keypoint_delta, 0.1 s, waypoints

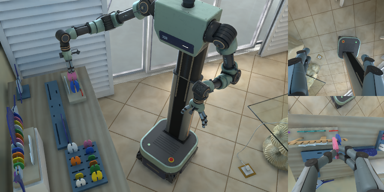R -451 1110 1304, 6 99 -15, 41 -16 -90, 0, tips 0 -6 144, 12 12 147, -12 11 147. L 319 1155 952, 0 100 0, -78 0 62, 126, tips 0 75 145, 12 -74 147, -12 -74 147. Base. Camera 1375, 2 72 70, 100 -3 0

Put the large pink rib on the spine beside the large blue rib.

R500510500502500495498501503t500508496i500489495m500491496 L500500500499500500499500500 B500500500
